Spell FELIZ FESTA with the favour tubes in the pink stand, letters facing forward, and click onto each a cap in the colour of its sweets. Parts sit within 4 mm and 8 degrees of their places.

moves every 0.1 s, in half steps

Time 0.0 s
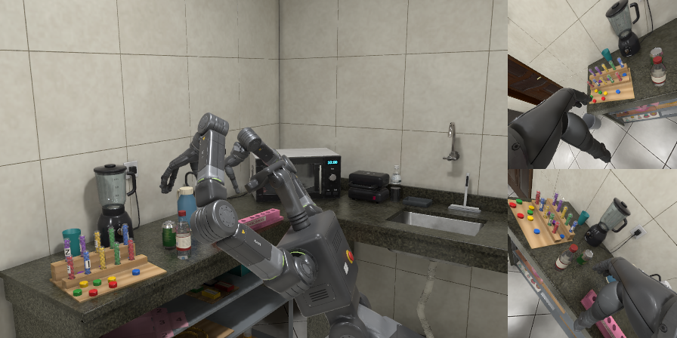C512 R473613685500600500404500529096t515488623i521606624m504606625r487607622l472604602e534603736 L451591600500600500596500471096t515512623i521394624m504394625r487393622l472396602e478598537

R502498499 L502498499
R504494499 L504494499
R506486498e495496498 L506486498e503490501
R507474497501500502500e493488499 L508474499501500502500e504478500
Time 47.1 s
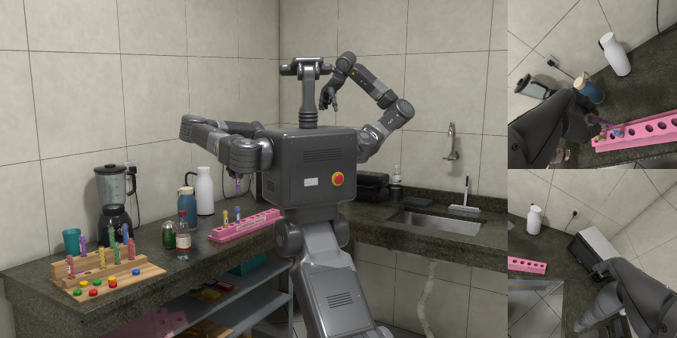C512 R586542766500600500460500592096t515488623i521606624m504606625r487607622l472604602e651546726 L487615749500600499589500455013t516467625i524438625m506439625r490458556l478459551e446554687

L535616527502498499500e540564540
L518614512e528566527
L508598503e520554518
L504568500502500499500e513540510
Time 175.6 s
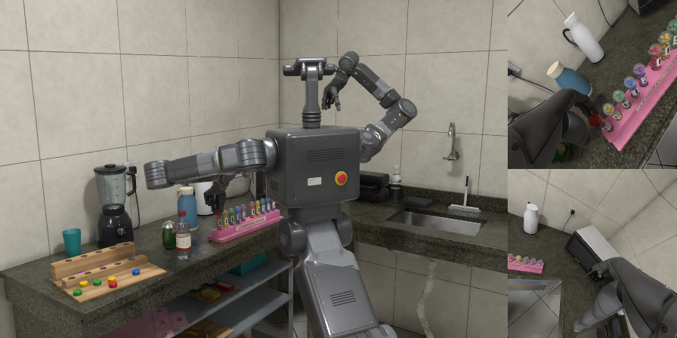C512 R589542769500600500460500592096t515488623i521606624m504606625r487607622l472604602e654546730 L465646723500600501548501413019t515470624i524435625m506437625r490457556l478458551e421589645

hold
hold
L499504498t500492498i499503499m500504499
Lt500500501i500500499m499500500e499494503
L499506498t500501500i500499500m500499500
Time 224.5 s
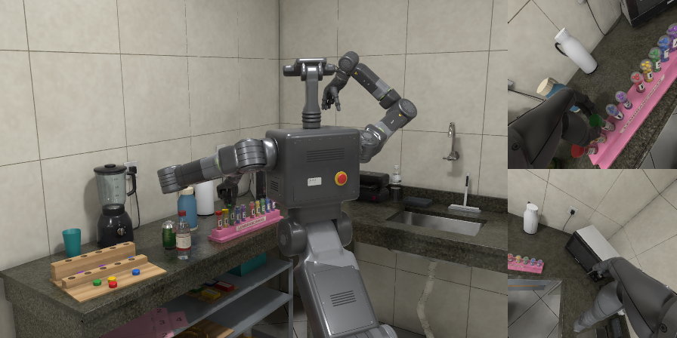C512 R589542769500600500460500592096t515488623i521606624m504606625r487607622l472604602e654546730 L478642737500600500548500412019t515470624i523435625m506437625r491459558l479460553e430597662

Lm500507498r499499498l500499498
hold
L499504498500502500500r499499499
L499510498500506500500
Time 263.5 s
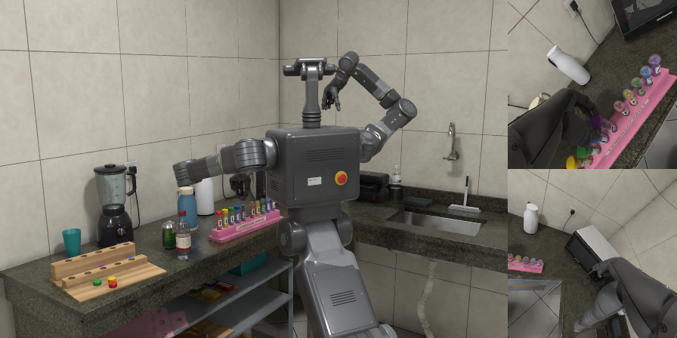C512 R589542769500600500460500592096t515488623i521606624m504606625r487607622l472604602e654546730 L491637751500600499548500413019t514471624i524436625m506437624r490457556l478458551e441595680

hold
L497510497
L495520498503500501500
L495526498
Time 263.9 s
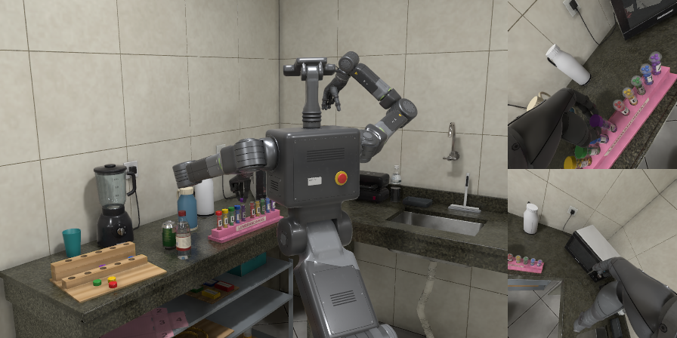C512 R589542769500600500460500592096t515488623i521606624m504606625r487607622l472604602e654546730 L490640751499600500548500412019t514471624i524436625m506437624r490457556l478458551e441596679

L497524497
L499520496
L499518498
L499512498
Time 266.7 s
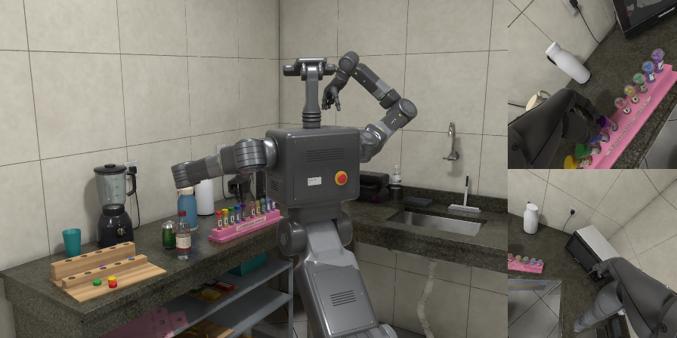C512 R589542769500600500460500592096t515488623i521606624m504606625r487607622l472604602e654546730 L489641751500600500548500413007t515466624i524445626m506443626r490460566l478461559e439596678

Lt500496500i500506499m500506499
Lt500496500m500506499
L499502498t500496500m500504500
L499508498t500495500
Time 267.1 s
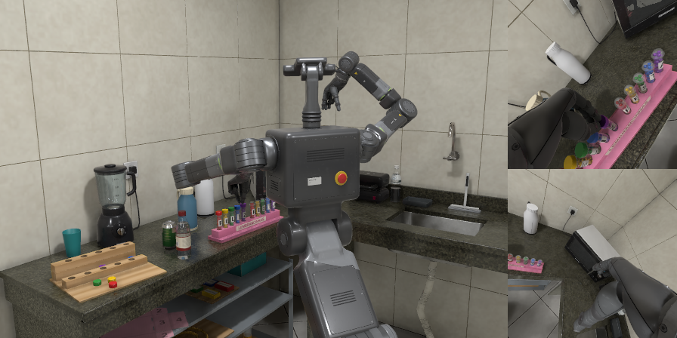C512 R589542769500600500460500592096t515488623i521606624m504606625r487607622l472604602e654546730 L489641751500600500548500413000t515461624i524450625m506449625r490460566l478461559e440596678

L499516498t500495500
L499520496t500496499i499502500m500502499
L497526493t502485494i498507497m500508496r500500498l501500498
L496532491t503475488i497512495m499512493r500500497
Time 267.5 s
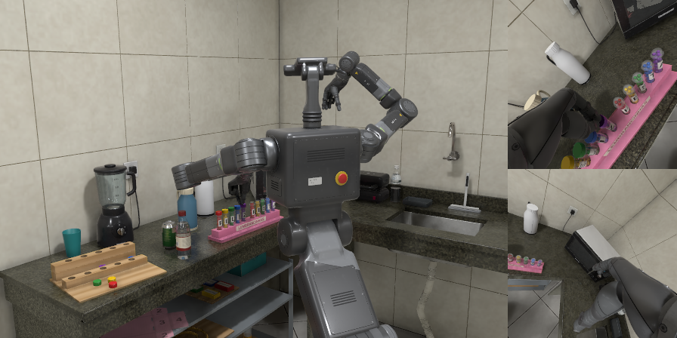C512 R590542768500600500460500592096t515488623i521606624m504606625r487607622l472604602e654546730 L489642751500600501548501412000t515458624i524451625m507451625r490460565l479461558e440597677

L494534491t504470485i496514493m498514492r500500497l501499497
L495534493r500500497
Lr500500497l501500498
Lt504473486r500500497l500500498
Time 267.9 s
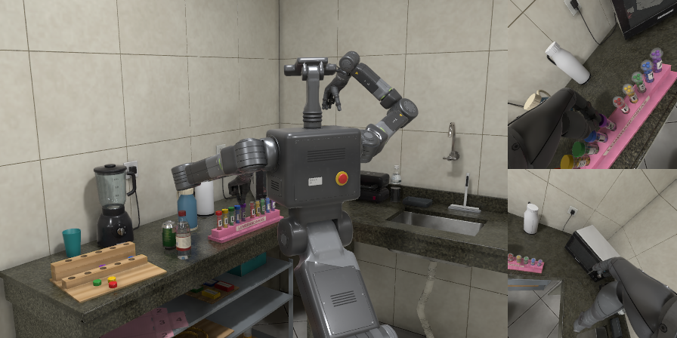C512 R590542768500600500460500592096t515488623i521606624m504606625r487607622l472604602e654546730 L489642750501600502548502412000t515456623i524452624m507451625r490460561l479461555e439598677

Lr500500497l500500498
L494530496t504474486m498512492
L495512498t503484493i498503498m499505496r499500500l501500500
L496494501t501505500i500489501m500490500r500499503l501501502
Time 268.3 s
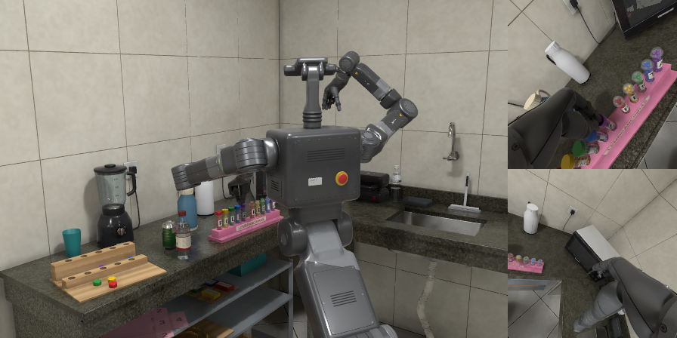C512 R589542769500600500460500592096t515488623i521606624m504606625r487607622l472604602e654546730 L489642750500600501548501412000t515455623i524451624m506450624r490460560l479460554e439598677

L505490507t500521502i500480501m500481501r500501504l500501505
L509490507t500522502i500482501m500484501
L508494503t500516501i500487500m500488501r500500502
L502494499r500500502
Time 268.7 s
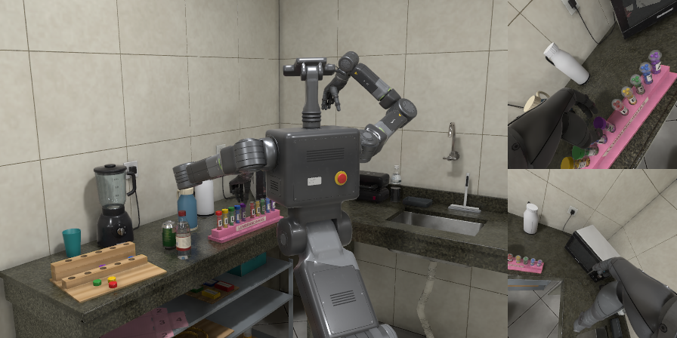C512 R589542769500600500460500592096t515488623i521606624m504606625r487607622l472604602e654546730 L491641752500600500548500413030t515476625i524431625m506432625r490461564l479461559e441597679

Lm500497500l500500501
Lr500500502
Lr500499501
hold
hold
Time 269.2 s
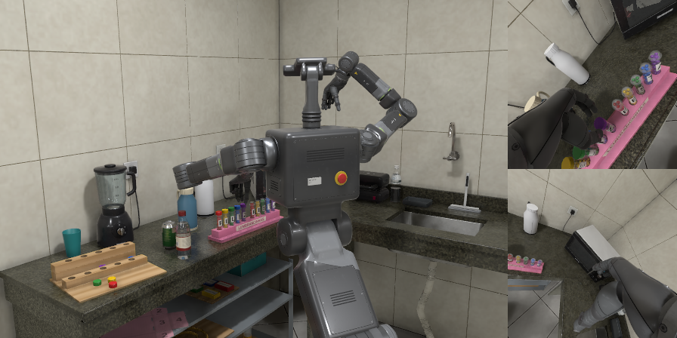C512 R589542769500600500460500592096t515488623i521606624m504606625r487607622l472604602e654546730 L490641752500600500548500413032t515477624i524430625m506430625r490460566l479461559e441597679

L499510498
L499520496e499504498
L499524496
L499518496
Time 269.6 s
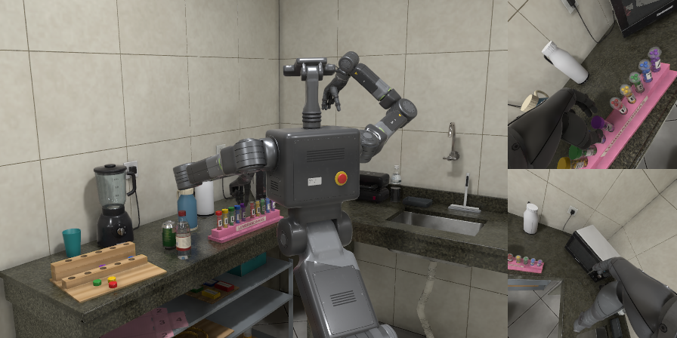C512 R589542769500600500460500592096t515488623i521606624m504606625r487607622l472604602e654546730 L490644752500600500548500412032t515477624i524430625m506430625r490460566l479461559e441598679

hold
L501502497
hold
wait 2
Lt500495500i500504500m500505500
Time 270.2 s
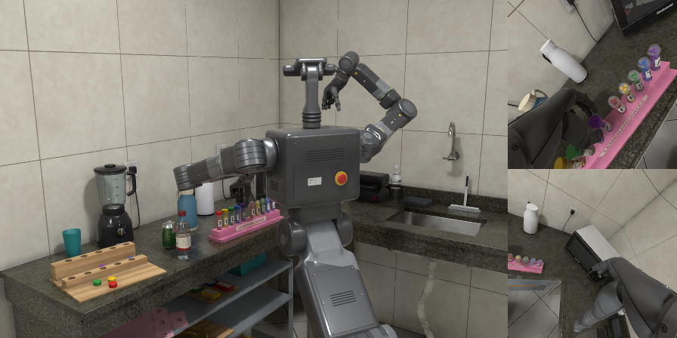C512 R589542769500600500460500592096t515488623i521606624m504606625r487607622l472604602e654546730 L491645752500600500548500413032t515477624i524430625m506430625r490460566l479461559e441599679

hold
Li500504500m500505500
Lt500496500i500504500m500504500
Lt500501500i500504500m500501500
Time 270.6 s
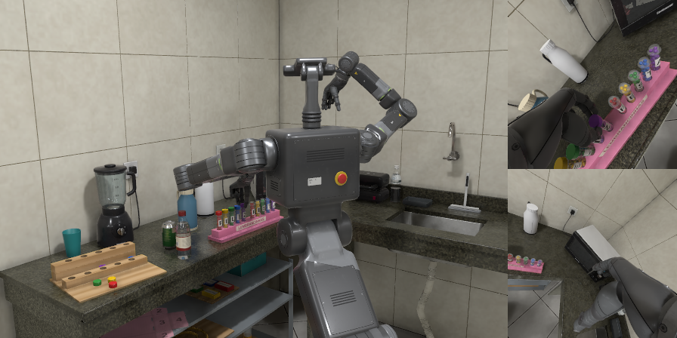C512 R589542769500600500460500592096t515488623i521606624m504606625r487607622l472604602e654546730 L491645752500600500548500413023t515473624i524434625m506435626r490460566l479461559e441599679

Lt500494499i500502500m500503499
Lt501483495i499506498m499507497r500500498l501499498
Lt503473490i498510496m499512495r500500497
L497496499t502477492m499511495l501500497
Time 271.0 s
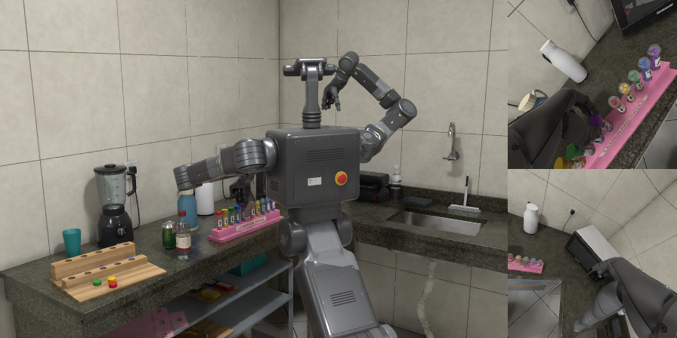C512 R589542769500600500460500592096t515488623i521606624m504606625r487607622l472604602e654546730 L491645752500600500548500413019t515470624i524435625m506436625r491460564l479461558e441599679

L497490499i498511497m500512495r500500497l500500497
L497484499t502480494r500500497
L499482498t501487496i499508498m500508497l500500498
L499488496i499507498r500500497l501499498
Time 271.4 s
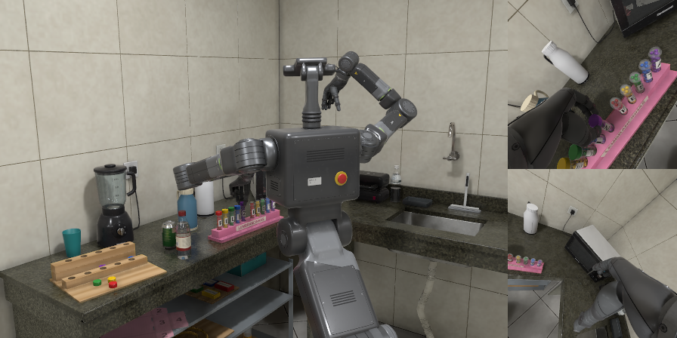C512 R589542769500600500460500592096t515488623i521606624m504606625r487607622l472604602e654546730 L490643752500600500548500412019t515470624i523436625m506436625r491460561l479461555e441598679

L499492496t501488497i499506499m500507498l501499498
Lr499499497l500499498
Lt501489497i499506498m500506498l500500498
Li499505498l500499498
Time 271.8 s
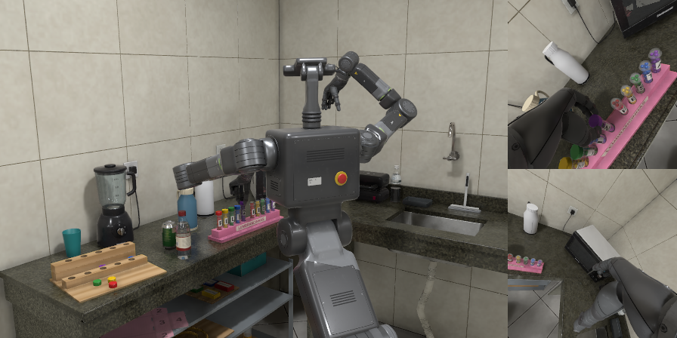C512 R589542769500600500460500592096t515488623i521606624m504606625r487607622l472604602e654546730 L490643752500600500548500412020t515471624i523436625m506436625r490459558l479459552e441597679

L499500498t501490497m500505498r500499499l500499499
L499504498i500504499
L499510498m500506498r500498499
L499514498t501488497i499505499
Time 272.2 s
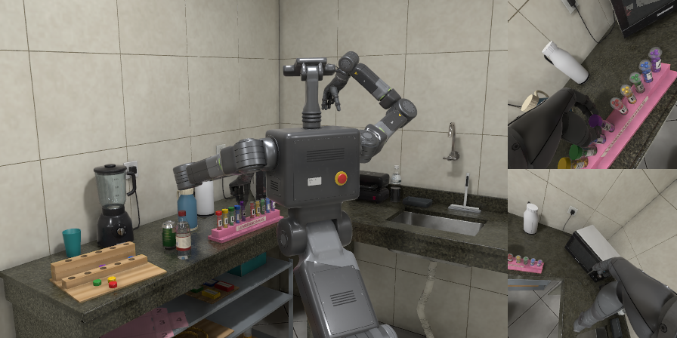C512 R589542769500600500460500592096t515488623i521606624m504606625r487607622l472604602e654546730 L490644752500600500548500413020t515471624i524436625m506436625r490458557l478459551e441598679

L499514498i499506498m500507497
Lt501487497
hold
Lt501486496
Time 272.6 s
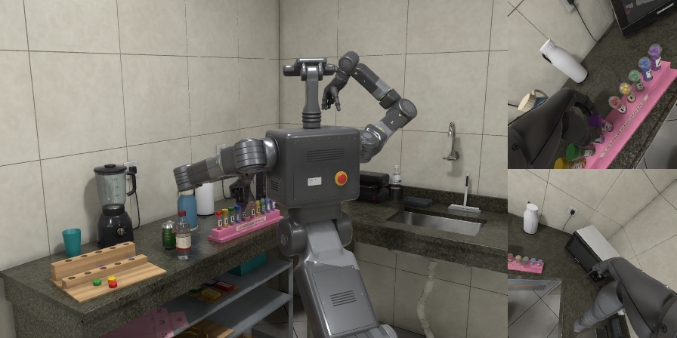C512 R589542769500600500460500592096t515488623i521606624m504606625r487607622l472604602e654546730 L490646752500600500548500413019t515471624i524436625m506436625r490457556l478458551e441599678

hold
L499500498
Lt500493498i499503499m500503499
L499502498t500501500i500501500m500501500
Lt500501500i500499500m500499500
L499504496t500501500i500498500m500498500
Lt500501500i500497500m500497500
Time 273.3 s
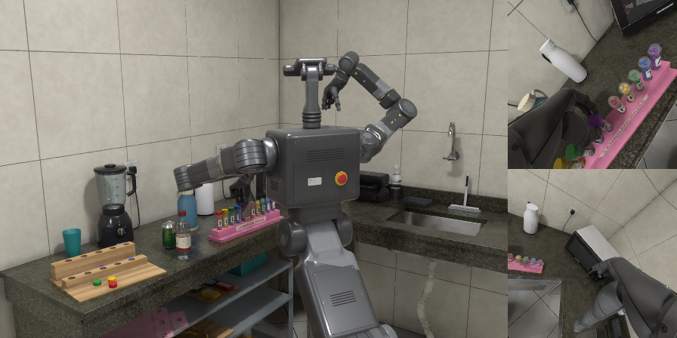C512 R589542769500600500460500592096t515488623i521606624m504606625r487607622l472604602e654546730 L490646752500600500548500413023t515473624i524435625m506435625r490457556l478458551e441599678

L497498499t500503500i500497500m500497500
L497486499503500501500t500505500i500495500m500495500r500501502l500501501
L499468498t500504500i500497500r500502506l500502505
L488456492502498499500l500501504
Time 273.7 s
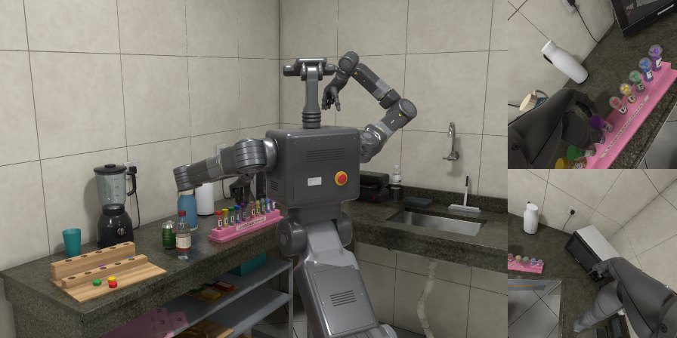C512 R589542769500600500460500592096t515488623i521606624m504606625r487607622l472604602e654546730 L490645752500600501548501413031t515476624i524430625m506431625r490458557l478459552e441599678

L468454480500494500500i500499500r500501503l500501502e477472486
L438462463500490500500r500500502l500500502e458472461
L413470449500486500500r500500502e446476435
L395478437499482498500e440482414
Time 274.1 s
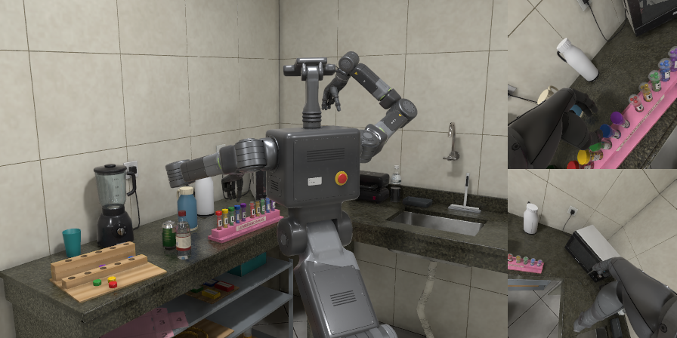C512 R589542769500600500460500592096t515488623i521606624m504606625r487607622l472604602e654546730 L482637747500600501553501415033t515477624i524429625m506429625r490460562l478460556e433594671

L386482431500480500500r500500502l501500502e442480405
L387488427500480500500r500500502e448478398
L388490424498480501500r500500502
L390492424498480501500l500500501
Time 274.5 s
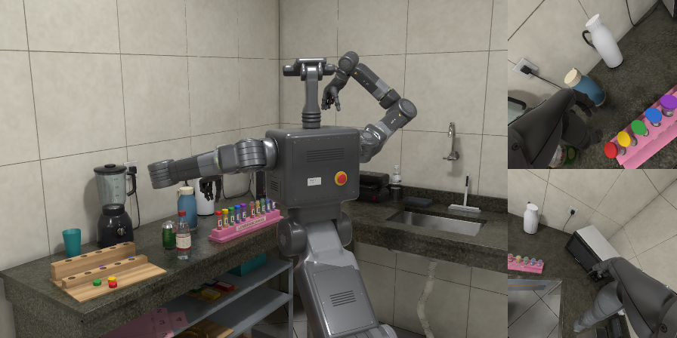C512 R589542769500600500460500592096t515488623i521606624m504606625r487607622l472604602e654546730 L457634732500600501565501424034t515478624i524429625m506429625r490459565l479460558e423589650

L393494420500480500500
L395496415500480500500l500501501
L400496411500480500500
L404496405500478500500
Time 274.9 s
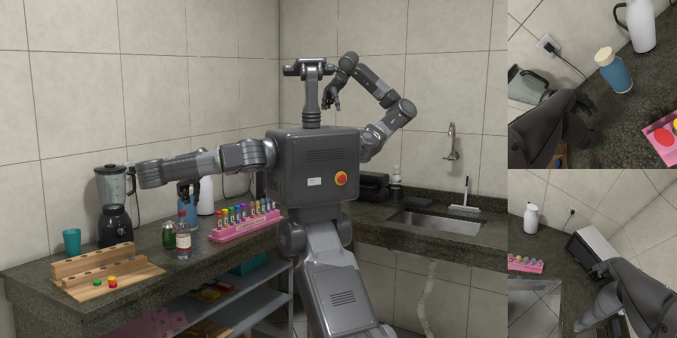C512 R589542769500600500460500592096t515488623i521606624m504606625r487607622l472604602e654546730 L436633715500600501575501434034t515478624i524429625m506429625r490460566l478461560e418584627

L409498403500478500500
L413500397500478500500
L417500395500478500500
L424500391500480500500
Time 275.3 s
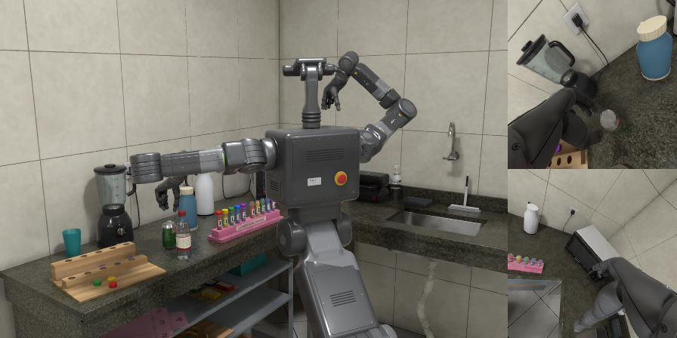C512 R589542769500600500460500592096t515488623i521606624m504606625r487607622l472604602e654546730 L418633695500600501584501446034t515478624i524429625m506429625r490460566l478461560e421574604

L430502386498480501500
L436504383498480501500e547446408
L442506381500478500500e553450416
L447510379500478500500e557452421
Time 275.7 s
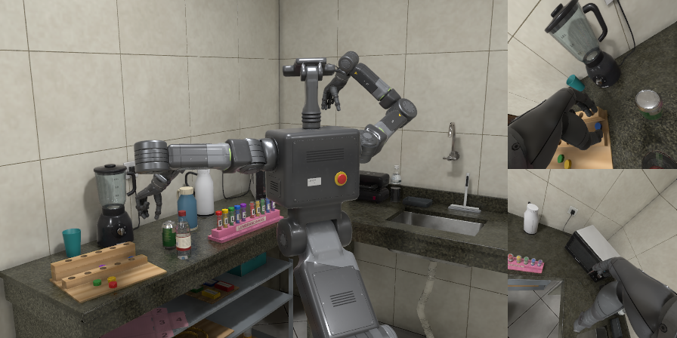C512 R589542768500600500460500592096t515488623i521606624m504606625r487607622l472604602e654546730 L404634671500600501591501459034t515478624i524429625m506429625r490460566l478461560e430562584

L451512377500480500500
L455518378499482498500
L458522375499480498500
L463528377498480501500
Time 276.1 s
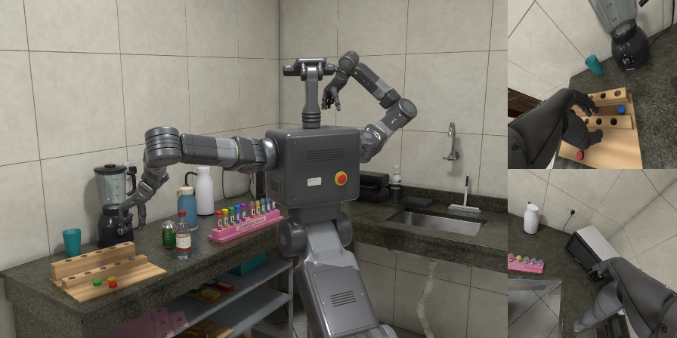C512 R589542768500600500460500592096t515488623i521606624m504606625r487607622l472604602e654546730 L396637649500600501595500470034t515478624i524429625m506429625r490460566l478461560e442553572

L466534378498482501500
L468544382500482500500e536494471
L470556387500482500500e526510474
L476568404500486500500e512526482
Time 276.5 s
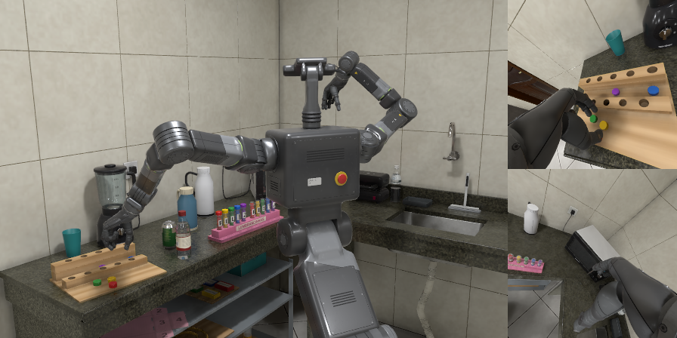C512 R589542768500600500460500592096t515488623i521606624m504606625r487607622l472604602e654546730 L388647621500600501599500484034t515478624i524429625m506429625r490460566l478461560e449551566

L482578423498490501500
L487574451498492501500
L493560477
L498536494
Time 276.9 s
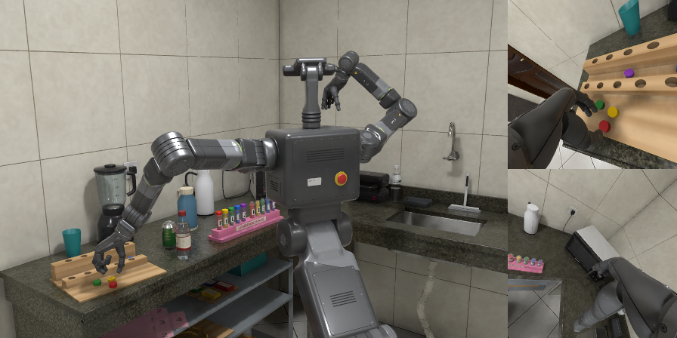C512 R589542768500600500460500592096t515488623i521606624m504606625r487607622l472604602e654546730 L386660610500600501599500490034t515478624i524429625m506429625r490460566l478461560e448559565

L503514501
L503502501
L501498502
hold
